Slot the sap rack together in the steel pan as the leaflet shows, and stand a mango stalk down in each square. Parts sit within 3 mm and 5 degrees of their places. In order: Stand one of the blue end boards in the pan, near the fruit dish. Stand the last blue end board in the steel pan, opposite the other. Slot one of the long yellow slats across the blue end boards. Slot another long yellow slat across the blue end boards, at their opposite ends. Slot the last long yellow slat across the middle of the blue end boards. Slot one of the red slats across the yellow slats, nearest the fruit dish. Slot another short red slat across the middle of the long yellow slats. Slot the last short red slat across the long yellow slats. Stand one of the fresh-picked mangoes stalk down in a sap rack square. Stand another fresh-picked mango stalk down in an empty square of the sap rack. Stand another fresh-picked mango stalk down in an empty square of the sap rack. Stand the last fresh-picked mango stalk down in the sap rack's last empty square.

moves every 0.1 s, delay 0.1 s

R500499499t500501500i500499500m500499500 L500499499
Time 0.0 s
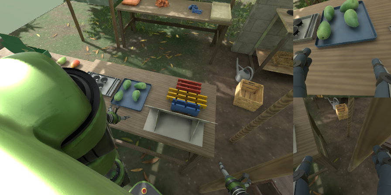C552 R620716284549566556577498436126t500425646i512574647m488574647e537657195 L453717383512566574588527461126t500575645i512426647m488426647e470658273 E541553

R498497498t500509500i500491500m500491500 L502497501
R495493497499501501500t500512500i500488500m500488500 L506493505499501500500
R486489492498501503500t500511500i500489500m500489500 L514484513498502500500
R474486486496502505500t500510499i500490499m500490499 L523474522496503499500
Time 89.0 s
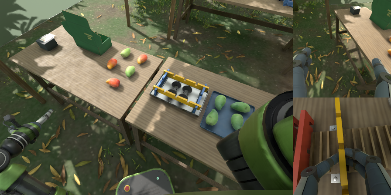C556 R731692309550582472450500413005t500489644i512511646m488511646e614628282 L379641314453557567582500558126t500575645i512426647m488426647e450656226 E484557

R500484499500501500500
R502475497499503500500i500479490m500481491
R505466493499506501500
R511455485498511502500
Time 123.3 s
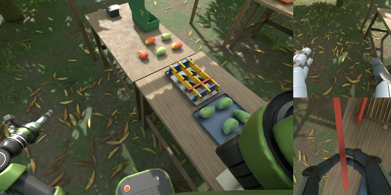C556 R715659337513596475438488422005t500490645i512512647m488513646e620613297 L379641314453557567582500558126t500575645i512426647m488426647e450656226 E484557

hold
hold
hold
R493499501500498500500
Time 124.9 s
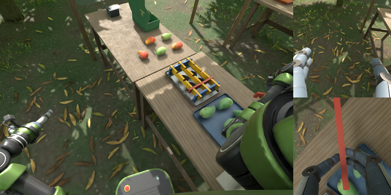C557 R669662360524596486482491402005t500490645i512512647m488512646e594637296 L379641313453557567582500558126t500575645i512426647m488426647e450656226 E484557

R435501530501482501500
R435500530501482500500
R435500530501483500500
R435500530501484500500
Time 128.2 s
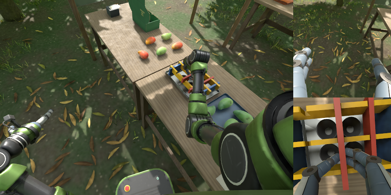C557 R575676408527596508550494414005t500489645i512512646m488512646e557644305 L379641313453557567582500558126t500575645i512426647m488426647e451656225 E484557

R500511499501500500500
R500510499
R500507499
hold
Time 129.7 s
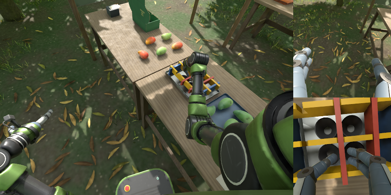C557 R575679408527596509550494414021t500481645i512519647m488519646e557644304 L379641313453557567582500558126t500575645i512426647m488426647e451656225 E484557

R537478480496511496500
R551484472495515495500
R558488468494517494500
R561492465494519494500
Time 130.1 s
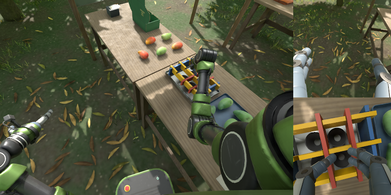C557 R587671401531595501538489408024t500479645i512520647m488520646e560644305 L379641313453557567582500558126t500575645i512426647m488426647e451656225 E484557

R561493464495519494500
R561495464495519495500
R560496463495519495500
R560497463495519496500
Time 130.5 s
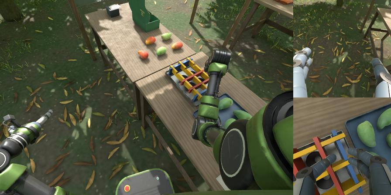C557 R607669390536593488517481403024t500479645i512520647m488520646e565645302 L379641313453557567582500558126t500575645i512426647m488426647e451656225 E484557

R560497462495520496500
R560498461496519496500
R560498461496519496500
R559499460497519497500
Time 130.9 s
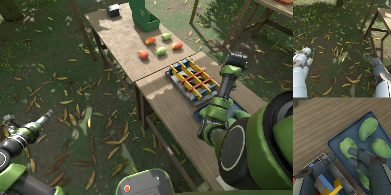C557 R625668378536591477497476403024t500479645i512520647m488520646e571644301 L379641313453557567582500558126t500575645i512426647m488426647e451656225 E484557

R559499460497519497500
R559500459498519497500
R558500459498518497500
R558501458498518498500
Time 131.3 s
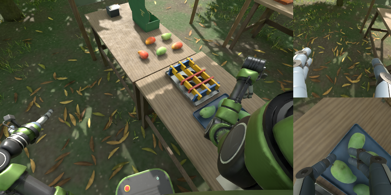C557 R647668363532588465472473408024t500479645i512520647m488520646e578643299 L379641313453557567582500558126t500575645i512426647m488426647e451656226 E484557

R557500458499518498500
R557500457499518498500
R556501456500517497500
R557501455500516497500
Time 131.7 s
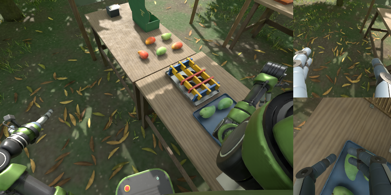C557 R666669349525587458453473416024t500479645i512520647m488520646e586641298 L379641313453557567582500558126t500575645i512426647m488426647e451656226 E484557

R556502455501516497500
R555502454502516497500
R554503454502516497500
R554503453502515496500
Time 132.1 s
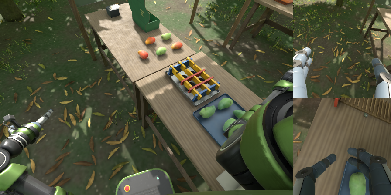C557 R685670334519587455437475426024t500479645i512520647m488520646e595637295 L379641313453557567582500558126t500575645i512426647m488426647e450656226 E484557

R553503452503514496500
R552503451503513496500
R551504450504513495500
R550505449504512495500
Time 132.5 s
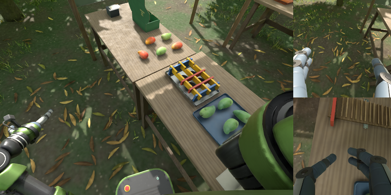C557 R702672319515588454425480437024t500479645i512520647m488520646e605632291 L379641314453557567582500558126t500575645i512426647m488426647e450656226 E484557

R549506448505511494500
R548507447506509493500
R546508447506507493500
R542510448507505492500
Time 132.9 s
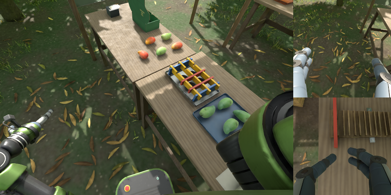C557 R719674302515589457417488446024t500479645i512520647m488520646e614626285 L379641314453557567582500558126t500575645i512426647m488426647e450656226 E484557

R537511452506503492500
R526512463505502494500
R516511475504500495500
R507507487
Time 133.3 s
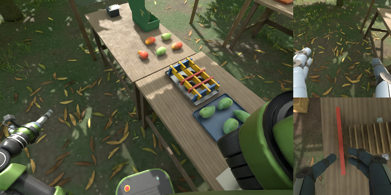C556 R730678288519590462414497449024t500479645i512520647m488520646e620623278 L379641314453557567582500558126t500575645i512426647m488426647e450656226 E484557

R502504494
hold
hold
hold
R499505500
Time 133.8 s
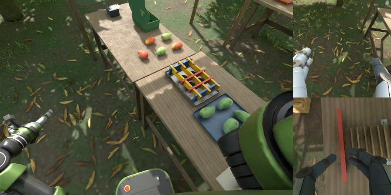C556 R732680285522591464414500448024t500479645i512520647m488520646e621623276 L379641314453557567582500558126t500575645i512426647m488426647e450656226 E484557

R499511501
R499519501500501500500
R499523500
R499524499
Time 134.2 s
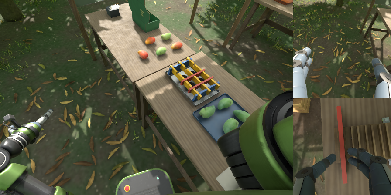C556 R732682285522591464414500448024t500479645i512520647m488520646e621622276 L379641314453557567582500558126t500575645i512426647m488426647e450656226 E484557

R499521499
R499512499
hold
R499501499
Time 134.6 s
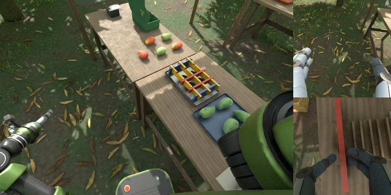C556 R732691285521591464414500449024t500479645i512520647m488520646e623620277 L379641314453557567582500558126t500575645i512426647m488426647e450656226 E484557

hold
hold
hold
Rt500504500i500494499m500496500
R499500499
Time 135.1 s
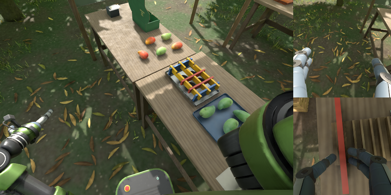C556 R732691286521591464414500449024t500479645i512520647m488520646e623620277 L379641314453557567582500558126t500575645i512426647m488426647e450656226 E484557

Rt500504500i500494500m500496500
R498501499t500504500i500496500m500495500
Rt500504500i500496500
R499501499t500504500i500495500m500495500
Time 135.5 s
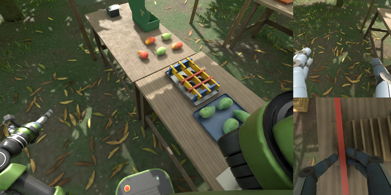C556 R732691285521591464414500449014t500483645i512514647m488516646e623620277 L379641314453557567582500558126t500575645i512426647m488426647e450656226 E484557

Rt500504500i500495500m500495500
Rt500499500i500499500m500499500
Rt500509496i500493497m500494497
Rt500518491i500486493m500487494
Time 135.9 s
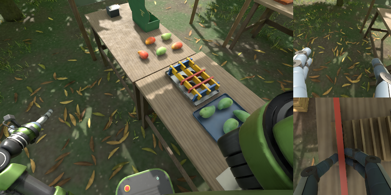C556 R732692286521591464414500449009t500486646i512512647m488512647e624619277 L379641314453557567582500558126t500575645i512426647m488426647e450656226 E484557

R499498500t500524487i500481491m500482492
R499496500m500483492
R499491500i500481491
R499485500m500483492
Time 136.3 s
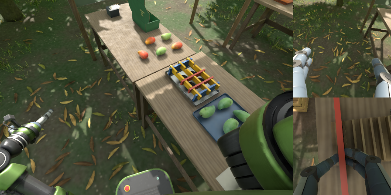C556 R732692286521591464414500449006t500488644i512511646m488511646e623620277 L379641314453557567582500558126t500575645i512426647m488426647e450656226 E484557

R497479505
R494475514500500501500
R486474529499499502500
R478475542499498503500
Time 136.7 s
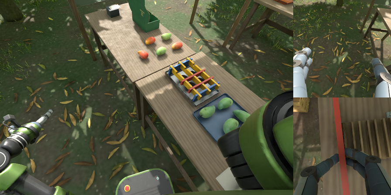C556 R731686287521591464414500449005t500488644i512511646m488511646e621622277 L379641314453557567582500558126t500575645i512426647m488426647e450656226 E484557

R469478552499497503500
R465480555499496503500
R461483555499495503500
R459485553499494502500
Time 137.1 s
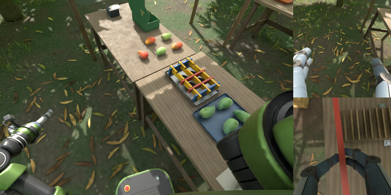C556 R723679303519591464415497447005t500488644i512511646m488511646e616625283 L379641314453557567582500558126t500575645i512426647m488426647e450656226 E484557

R456486552499493502500
R455487551499492502500t500521490m500482492
R453488550499491502500
R452488549499490502500
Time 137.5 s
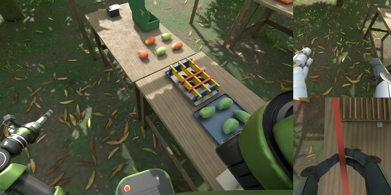C557 R711675319520591464419494441005t500488644i512511646m488511646e608630290 L379641314453557567582500558126t500575645i512426647m488426647e450656226 E484557

R451490548499490501500
R450490547499489501500
R449491546499489501500
R448490545499488501500
